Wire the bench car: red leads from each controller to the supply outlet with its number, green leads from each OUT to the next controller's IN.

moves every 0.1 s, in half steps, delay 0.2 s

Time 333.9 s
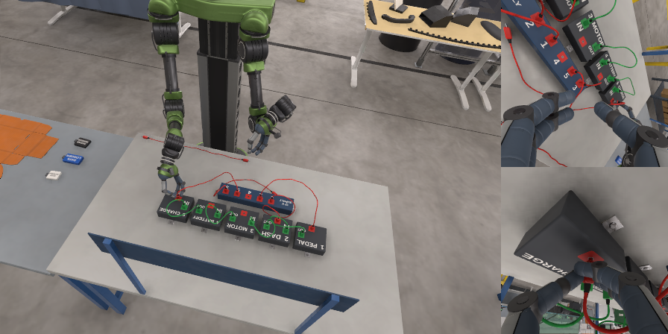C551 R439782433531578446574515565000t500491642i512497640m488518648e420762558 L523735464464581454434443451023t500520645i512481646m488480647e534768547

Rt500499500i500504501m500499500
Rt500496502i500512504m500498500
Rt500494503i500515505
Rt500494503i500514505
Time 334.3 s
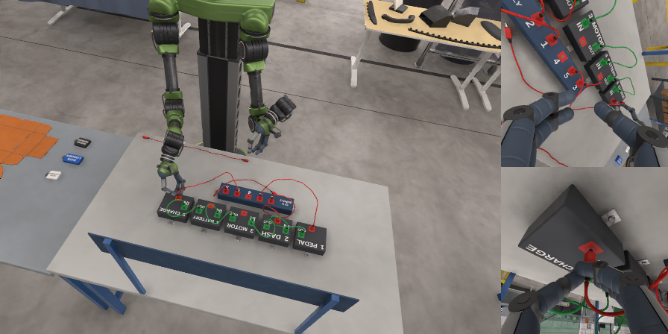C551 R439778433531578446574516565000t500491642i512498641m488518647e420762557 L523735464464581454434443451023t500520645i512481646m488480647e534768547

Ri500511504
Rt500497501i500509504m500497499
R500500502t500503501i500501503
hold
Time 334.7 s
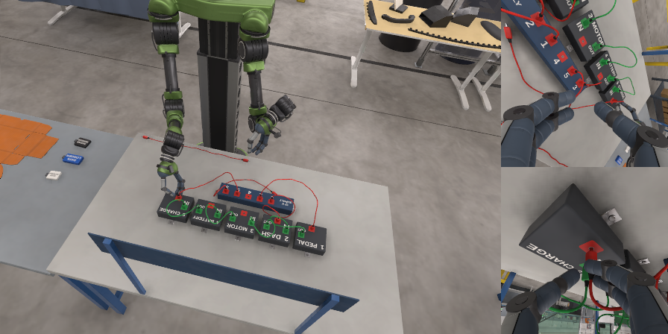C551 R439778434531578446574516565010t500485645i512509644m488517648e420762557 L523735465464581454434443451023t500520645i512481646m488480647e534768547

Rt500504500i500495500
Rt500505500i500499500
Rt500505500
Rt500505500
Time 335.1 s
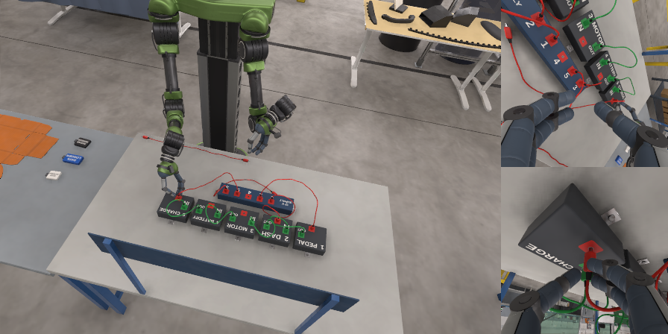C551 R439778434531578446574516565008t500488646i512511647m488515647e420762557 L523735464464581454434443451023t500520645i512481646m488480647e534768547

Rt500501499i500498499m500499499
Rt500503498i500494498m500496499
Rt500503498m500495499
Rm500496499
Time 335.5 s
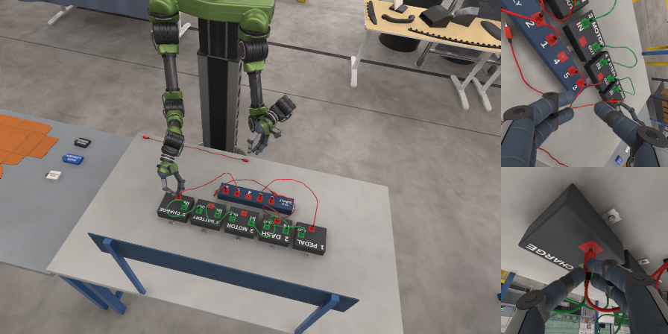C551 R439778434531578446574516565002t500493645i512511647m488514647e420762557 L523735464464581454434443451023t500520645i512481646m488480647e534768547

Rt500502499i500496499
R500502502
R500506502m500499500
R500508502
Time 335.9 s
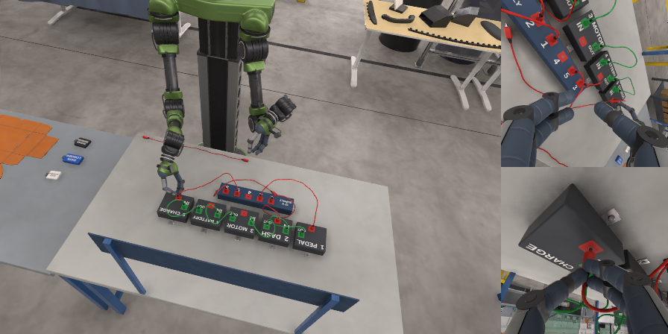C551 R439778434531578446574516565000t500495644i512507646m488510645e420762557 L523735465464581454434443451023t500520645i512481646m488480647e534768547

R498510502
Rt500502500
hold
hold
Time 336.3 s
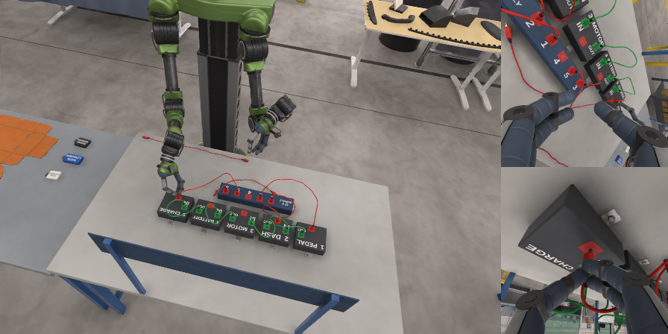C551 R439778434531578445574516565000t500495643i512506646m488509645e420762557 L523735465464581454434443451023t500520645i512481646m488480647e534768547

hold
R501512504
R505518505
R505524507
R505528507
R502528509
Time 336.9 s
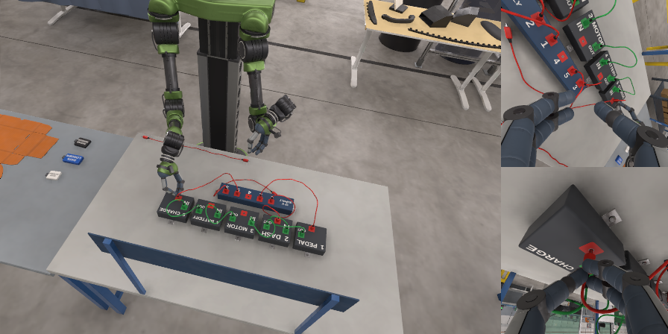C551 R439779434531577445574516565000t500495644i512506646m488509645e420762558 L523735465464581454434443451023t500520645i512481646m488480647e534768547

R500524510
hold
hold
hold
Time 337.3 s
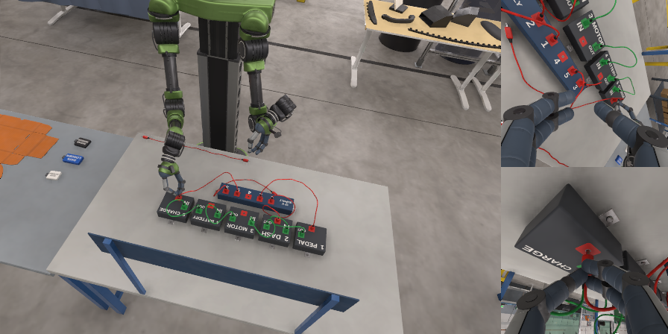C551 R440779434532577444574516565000t500495644i512505645m488508645e420762558 L523735465464581454434443451023t500520645i512481646m488480647e534768547

hold
R491532513
R488540518
R490542518
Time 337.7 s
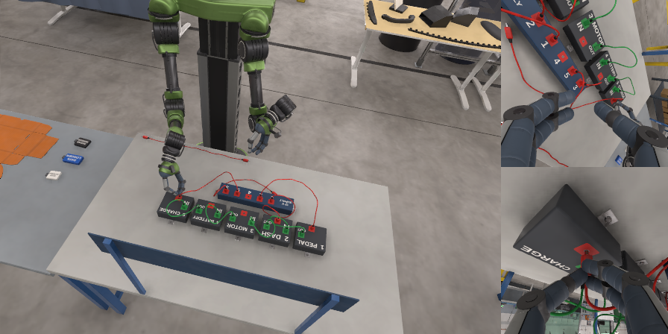C551 R440779434532576444574516565000t500495644i512505646m488508645e420763559 L523735465464581454434443451023t500520645i512481646m488480647e534768547

R493542513
R493540503
R493540497
R489540496
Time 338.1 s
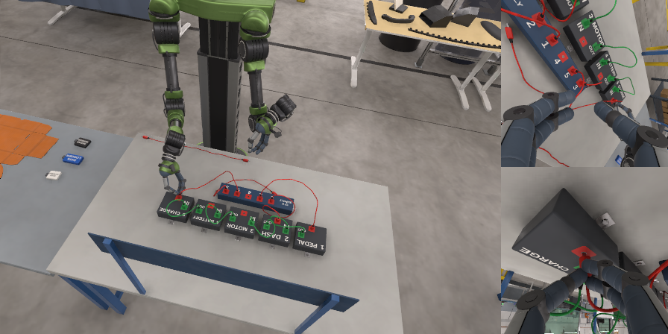C551 R440780436533575443574516565000t500495644i512505646m488509644e420764561 L523735465464581454434443451023t500520645i512481646m488480647e534768547

R486540497
R483540503
R482540507
R486540508 L496500497
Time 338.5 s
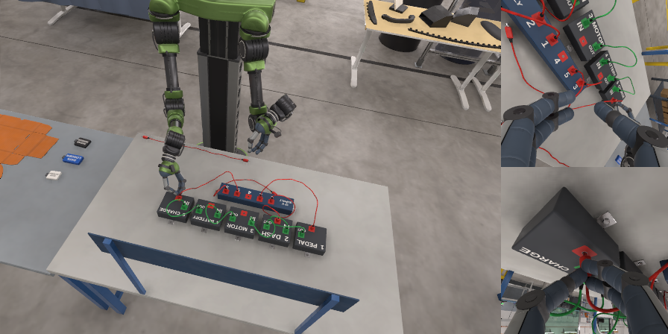C551 R440780435533575443574516565000t500495644i512505646m488509643e419763560 L523735465464581454434443451023t500520645i512481646m488480647e534768547

R491540506
hold
hold
hold
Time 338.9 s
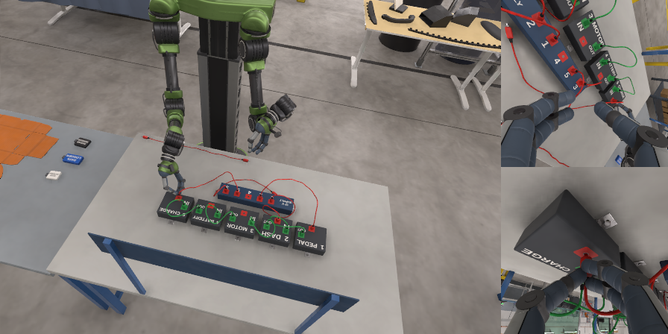C551 R440780436533575443574516565000t500494644i512505646m488508643e419764560 L523735465464581454434443451023t500520645i512481646m488480647e534768547

hold
hold
R502534502
R504536503
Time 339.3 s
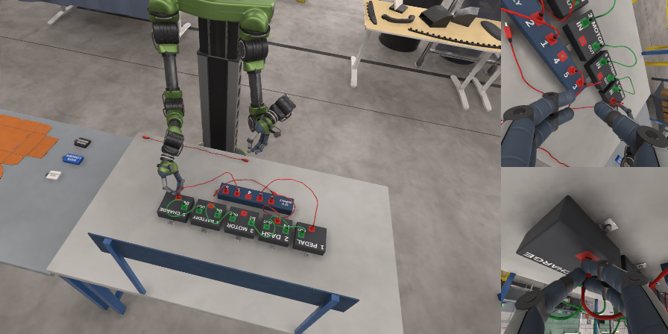C551 R439781436533576444574516565000t500493645i512505645m488506642e419764561 L522734465464581454434443451023t500520645i512481646m488480647e534768547

R506536499
R509536496
R505536493
R502534492
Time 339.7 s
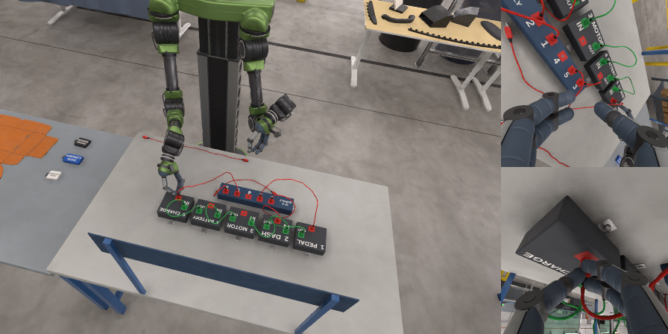C551 R439781436532576444574517565000t500492645i512504645m488506642e419764561 L522734465464581454434443451023t500520645i512481646m488480647e534768547

R501534494
R503532496t500504499m500502503
R502516502t500501500m500500501
R497498507t500499500i500501500m500501500
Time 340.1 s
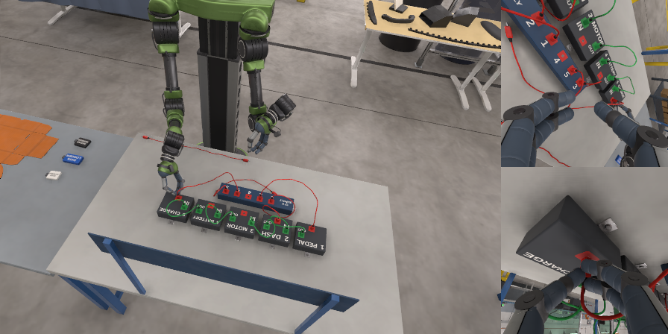C551 R439781436532576444574517565000t500492645i512504645m488506642e419764560 L522734465464581454434443451023t500520645i512481646m488480647e534768547

R493486513502500500500t500498500i500503500m500502500 L494506497499496496500
R488474520496502499500t500496500i500504500m500504501 L488512500496490489500
R469452533493504497500t500495500i500505500m500506501 L477524506494482478500
R445434544492506498500t500490500i500512501m500512503 L467536512494474470500
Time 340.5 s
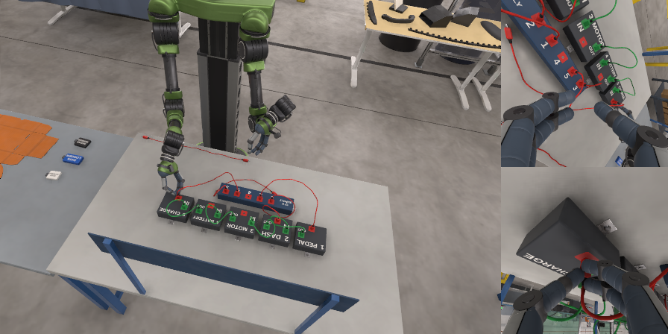C551 R438781436532577445574516565000t500491645i512506645m488507642e419764561 L523735464465582454434444450023t500520645i512481646m488480647e534768547

R412438544492512498500t500491500i500511501m500510503 L462550519495470462500
R387456537494516499500i500509501m500507503 L460558527498468459500
R371480526494520499500m500503502 L465564536502468456500
R366496519494524499500 L469568547507470454500
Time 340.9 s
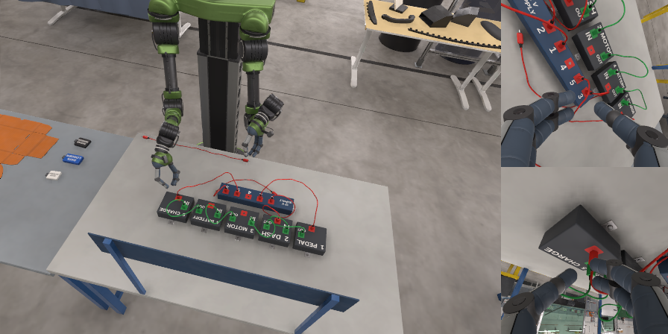C551 R430772442530574440577518561018t500481645i512516646m488517644e417767565 L518741465484584448433452443023t500520645i512481646m488480647e528771553

R365504515494524501500 L474568558509472453500
R367508515494526501500 L479568567511474453500
R365510513496524501500 L484566572513474452500
R367512513496524501500 L490566575515476452500
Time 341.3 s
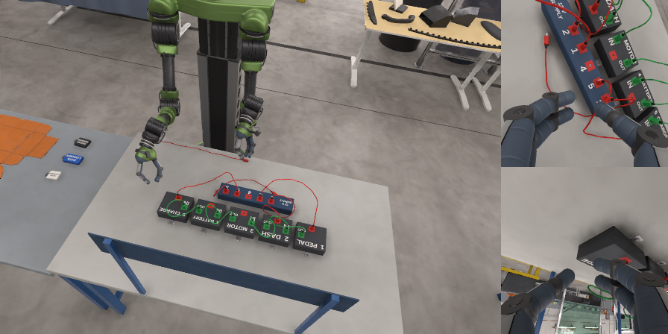C551 R410771445524572435584519551022t500480645i512519646m488519646e411769569 L514752472512586451434470431023t500520645i512481646m488480647e519775565

R366512511496524499500 L496564575517476452500
R367514511498526500500 L500564575519478453500
R367512511498526500500 L502560576519478453500
R373510512498524502500 L504558576520480451500
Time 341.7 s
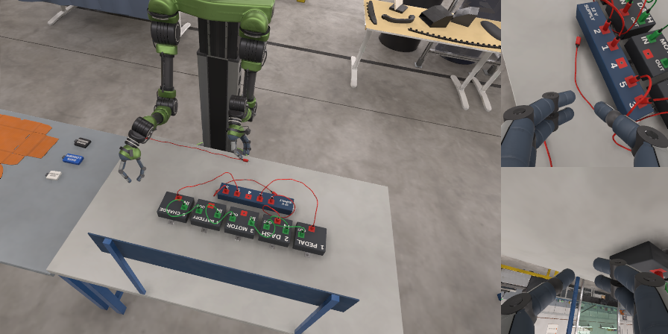C551 R391772446516571432589520542022t500480645i512519646m488519646e407769571 L513761482536584459437489423023t500520645i512481646m488480647e517777577

R392510512498520502500 L506556574518480450500
R417506508498514502500 L508556573515482452500
R450504507 L510556565513484456500
L510558553511486463500
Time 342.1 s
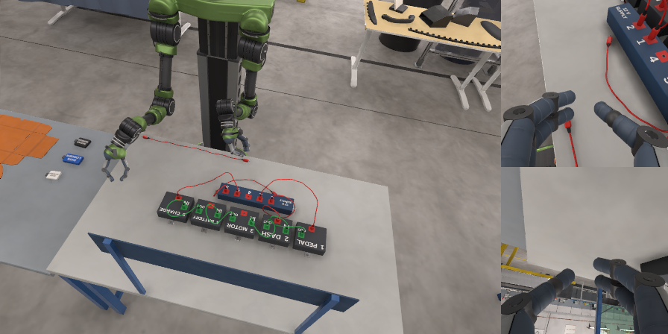C551 R370775447507570429594520529022t500480645i512519646m488519646e402769571 L514771494563573475448515416023t500520645i512481646m488480647e519777586

R491500502 L507552536507490475500
R498498502500502500500 L506542522505494485500
L502528511
hold
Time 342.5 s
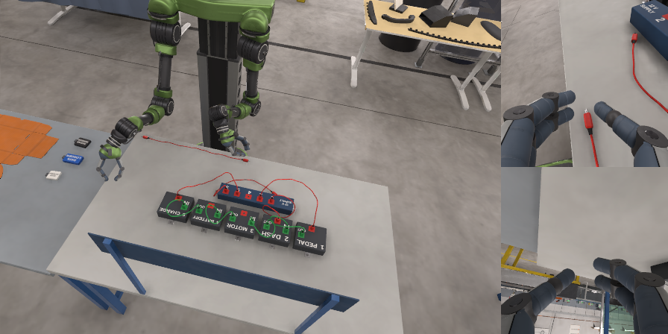C551 R365775448505570429594521527022t500480645i512519646m488519646e401769571 L515779502577561483458529414023t500520645i512481646m488480647e523777591

hold
hold
L502500502
hold
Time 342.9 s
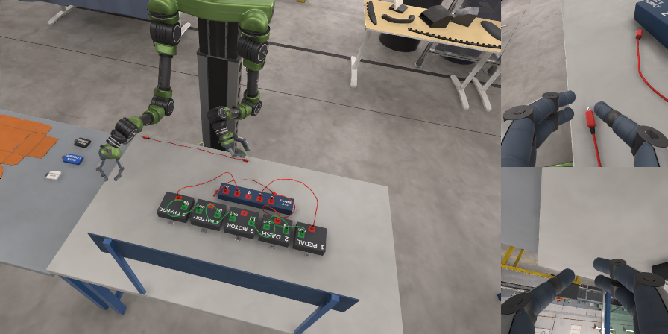C551 R365775448504570429594520526022t500480645i512519646m488519646e401769570 L516782503579560484460530414023t500520645i512481646m488480647e524777592

hold
hold
hold
R502498502 L502500500
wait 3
L500518502498502502500
L499538504498504502500
L499556506498506502500
L499562506
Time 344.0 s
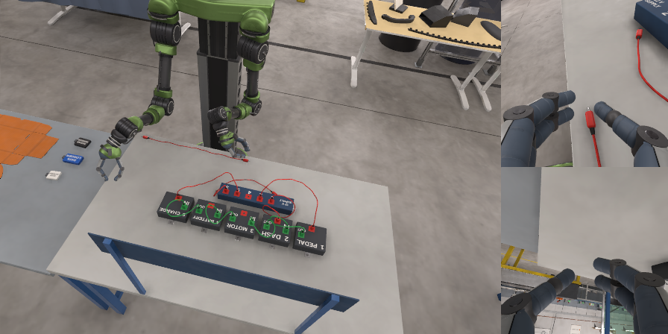C551 R365775448504570429594520526022t500480645i512519646m488519646e401769570 L516782503578560484459530414023t500520645i512481646m488480647e524777593

L499558504
L499550504500502500500t500496500i500504500m500505500
L500536502t500495500m500506500
L500522502t500495500i500505500m500506500
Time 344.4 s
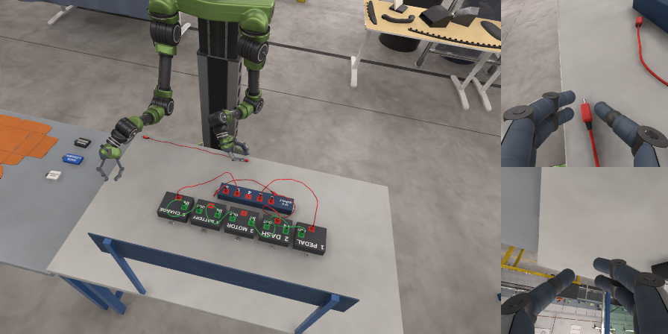C551 R365775448504570429594520526022t500480645i512519646m488519646e401769571 L516791503578560482457529414023t500520645i512481646m488480647e527776597

L500512502t500495500i500505500m500506500
Lt500495500i500505500m500506500
Lt500495500i500505500m500506500
Lt500501500i500505500m500501499
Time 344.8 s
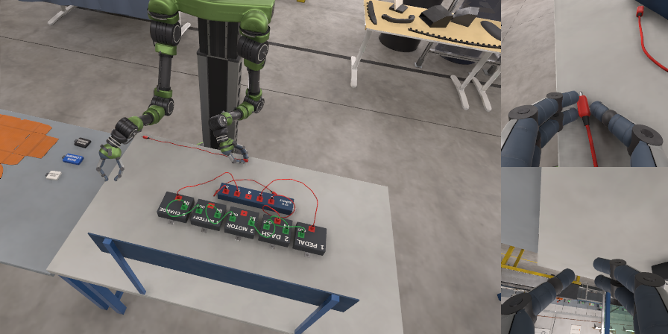C551 R365775448504570429594520526022t500480645i512519646m488519646e401769570 L515796503578560481457530415012t500515646i512485646m488487647e528776598

Lt500501500i500505500
Li500505500
Li500505500
Lt500489496i500506497m500510497
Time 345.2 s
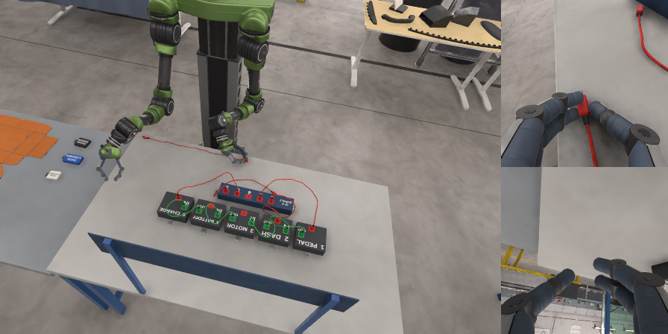C551 R365775448504570429594520526022t500480645i512519646m488519646e401769570 L515796503578560481457530415008t500514646i512491647m488487647e528776598

Lt500480490i500512493m500517493
L502500502t500474485i500516490m500523489
Lt500477487m500525488
Lt500480489
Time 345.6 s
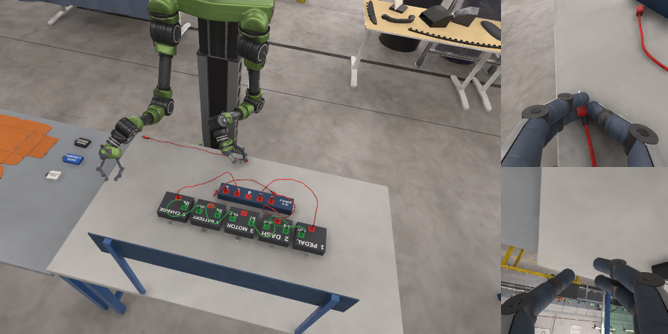C551 R365775448504570429594520526022t500480645i512519646m488519646e401769570 L515796503578560481457529415000t500510644i512498644m488487647e528776598

L502498502i500509495m500527487
L502488502
L502472500500500502500t500483491i500507496m500525488
L503446493498500508500t500489495i500503499m500520491
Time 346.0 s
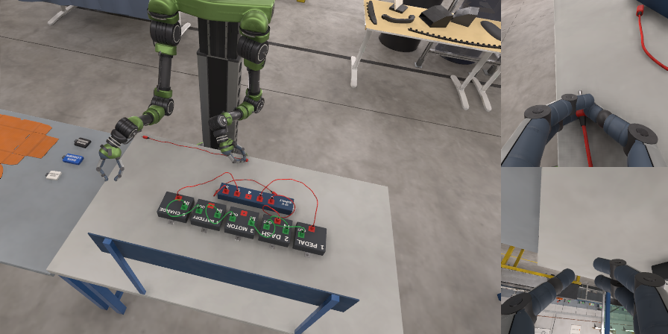C551 R365775448504570429594520526022t500480645i512519646m488519646e401769570 L515796503578560481457530415000t500508643i512502642m488486647e528776598

L503428484497498516500t500495499i500499501m500516494
L506428469494498529500i500499501
L509440455492496539500
L513456441489496547500t500492497m500515494
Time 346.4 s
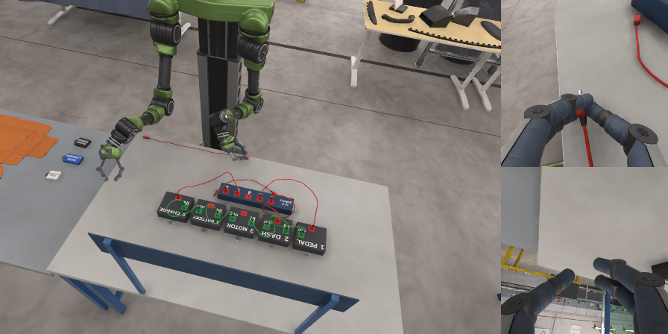C551 R365775448504570429594520526022t500480645i512519646m488519646e401769570 L516788502575563481456527414000t500509644i512501643m488486647e527776597

L515464434488496551500
L518468428486498550500
L519470424486500550500
L520470418486500550500
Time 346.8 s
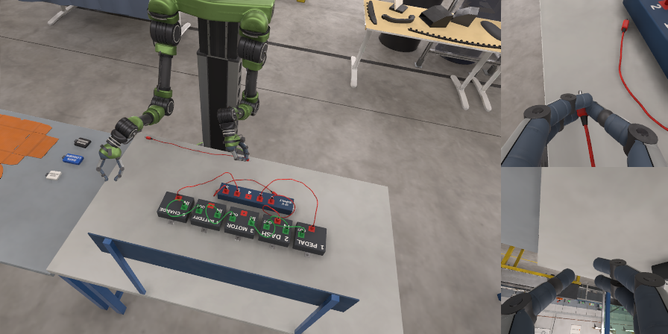C551 R365775448504570429594520526022t500480645i512519646m488519646e401769570 L517782493558579479453512412000t500510645i512501643m488487647e522777592

L521468412488502553500t500490496i500501499m500516493
L523466403490504553500t500492497m500515494
L526464395492508553500
L528464389496512552500
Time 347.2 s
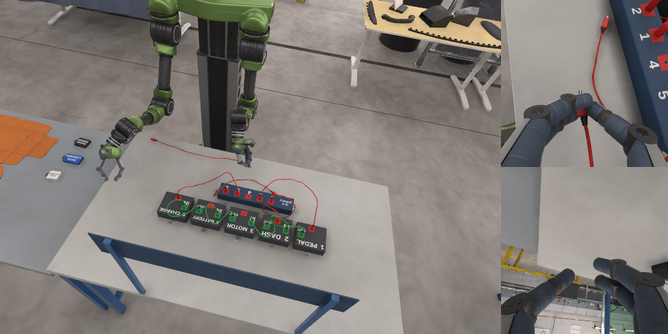C551 R365775448504570429594520526022t500480645i512519646m488519646e401769571 L519778480535590474452493412000t500510645i512501643m488487647e518777583

L530464386500516551500
L528466387505520548500
L527472391512522545500
L523478403516524542500t500491496m500516493
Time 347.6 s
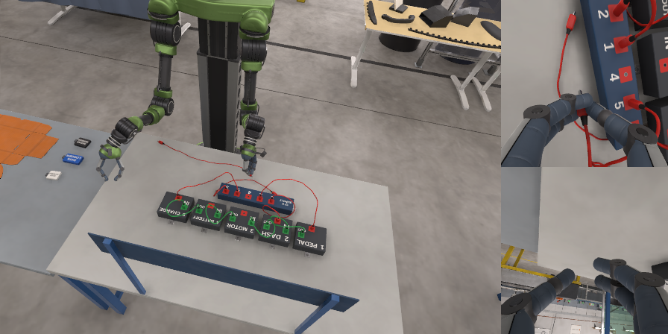C551 R365775448504570429594520526022t500480645i512519646m488519646e401769571 L522773463508595471451479415000t500510645i512501643m488487647e520776566

L521484412521526541500t500492497
L518488426525526539500m500515493
L514490438528526536500
L512492449532526535500
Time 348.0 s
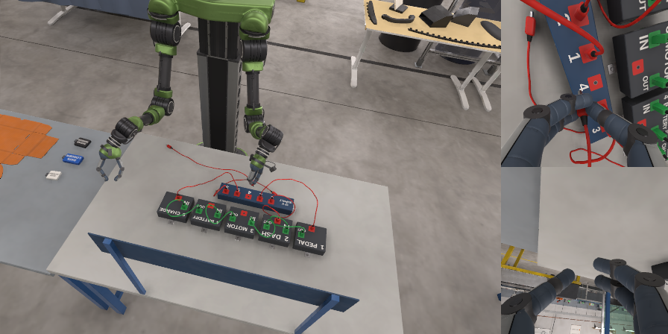C551 R365775448504570429594520526022t500480645i512519646m488519646e401769571 L525771448483597481446475420000t500510645i512501643m488487647e527769546

L508492457532524533500
L507494465534524533500
L503494472535522531500
L502498480537522532500
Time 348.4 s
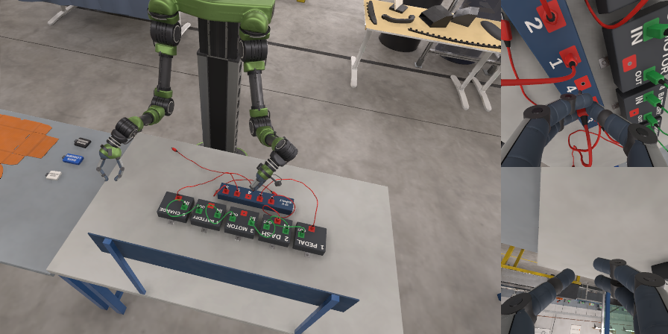C551 R365775448504570429594520526022t500480645i512519646m488519646e401769571 L527770440464593500440477423000t500510645i512501643m488487647e534759530

L501504486537520530500
L500522492532516525500
L499540496525510519500
L498548500516506511500t500489495i500501500m500513495
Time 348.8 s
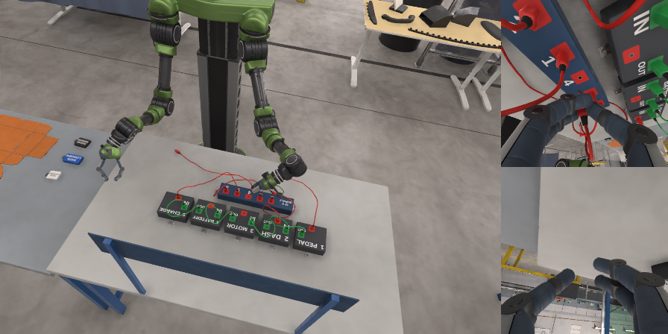C551 R365775448504570429594520526022t500480645i512519646m488519646e401769571 L527770437451584523435481427000t500510645i512501643m488487647e540747519

L500544502
L499530504
Lt500489495i500502499m500514495
L497510504t500486493i500504498m500517493
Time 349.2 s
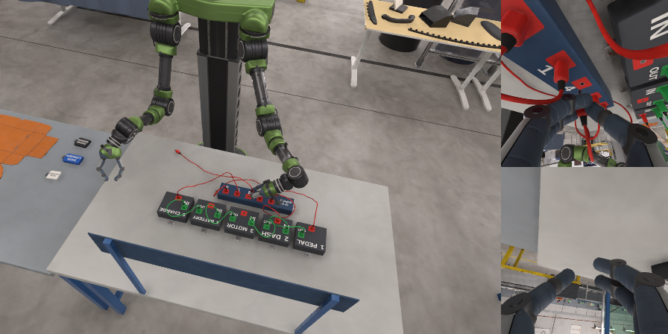C551 R366775448504570429594520526022t500480645i512519646m488519646e401769571 L527776436446578532433484427000t500509644i512501643m488486647e542741514

Lt500484492i500505497m500519492
Lt500482490i500507496m500521491
Lt500480489i500508496m500523490
Lt500478487i500510495m500525488
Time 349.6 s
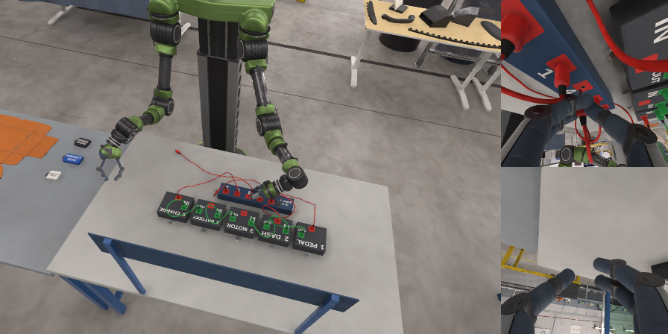C551 R365775448504570429594520526022t500480645i512519646m488519646e401769571 L527777436447578532433484427000t500508644i512502642m488486648e542741513

L495504505499500504500
R500498502 L486508508500498508500
L478514508502498511500
L480516506
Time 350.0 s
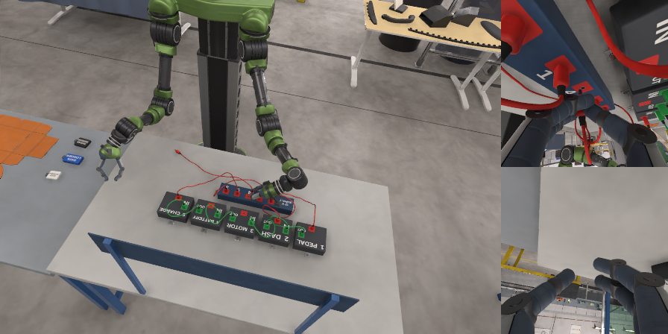C551 R365775448504570429594520526022t500480645i512519646m488519646e401769571 L527778436446578532433484427000t500507643i512503642m488486648e542741513

L487516504t500480488i500509495
L493514503t500485492i500504497m500521491
L497514504t500488495i500502499m500518493
Lt500485493i500504498m500520491
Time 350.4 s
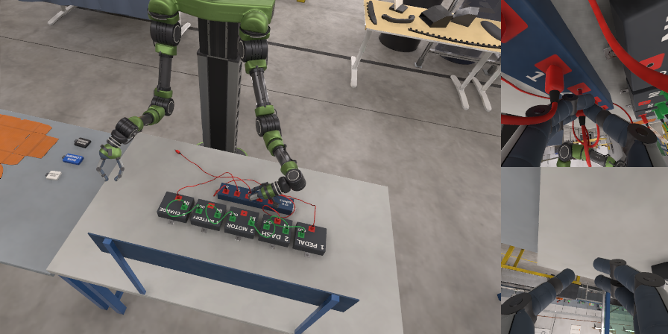C551 R366775448504570429594520526022t500480645i512519646m488519646e401769571 L524780437443575532434482427000t500507643i512503642m488486648e541742514

Lt500483491i500507497m500522490
Lt500480489i500509495m500524489
Lt500479488i500510495m500526488
hold
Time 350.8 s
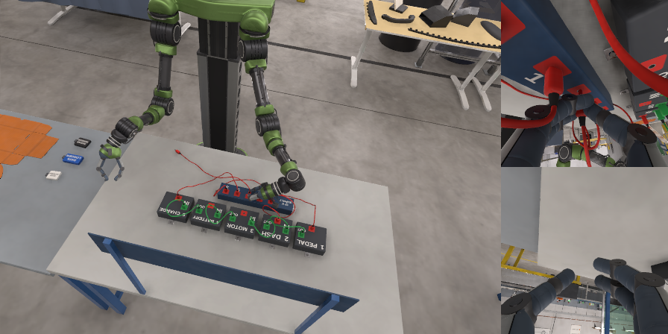C551 R365775448504570429594520526022t500480645i512519646m488519646e401769571 L524781437443575532435482427000t500507643i512502642m488486648e541742514

Li500509495
L497508504t500474483i500514491m500531484
L493514505502502502500t500470479i500517489m500534481
L491518504t500470479i500517489m500535481
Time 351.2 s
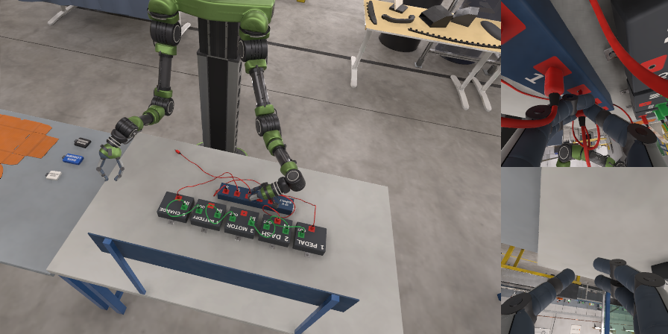C551 R365775448504570429594520526022t500480645i512519646m488519646e401769571 L524781437443575532435482427000t500507643i512503642m488486648e541742514

L491522504
L491526504
hold
hold
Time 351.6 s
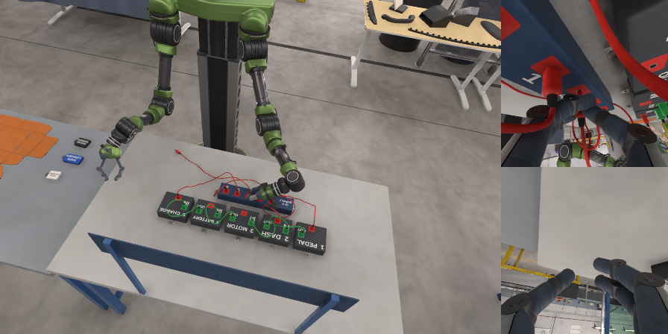C551 R365775448504570429594520526022t500480645i512519646m488519646e401769571 L523781437442575533434482427000t500506642i512504641m488485648e541741514

L498516502
hold
hold
L498506502
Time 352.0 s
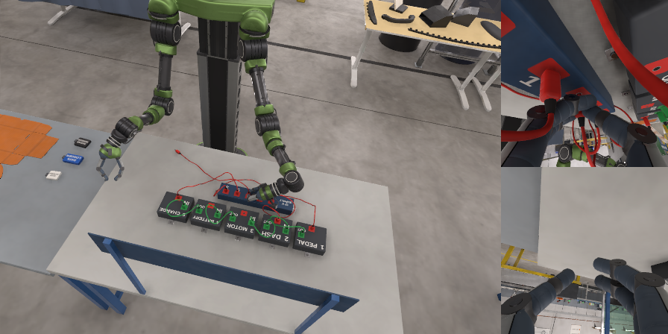C551 R365775448505570429594520526022t500480645i512519646m488519646e401769570 L523783437443575533434482427000t500506642i512505641m488485648e541742514

L500500502t500477486i500509494m500530485
L500498502t500492496i500495501m500516493
Lt500507503i500483505m500503498
L497492504t500511504i500481506m500500499
L497484506500502502500t500511503i500480505m500501498
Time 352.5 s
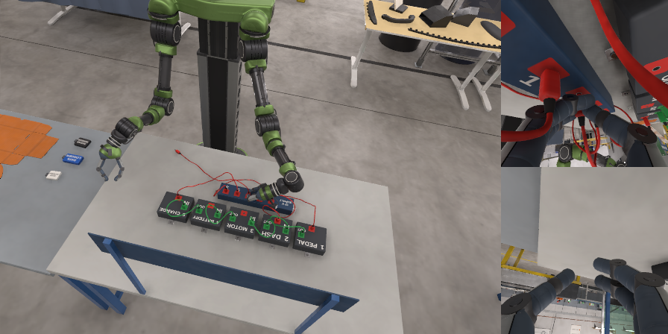C551 R365775448504570429594520526022t500480645i512519646m488519646e401769570 L523782437443575534434483427000t500506642i512502642m488484648e541742514

L495478507t500507502i500479506
L494472509t500502500i500479505m500505497
Li500479506m500507497
L494484509t500499500i500488503m500506498
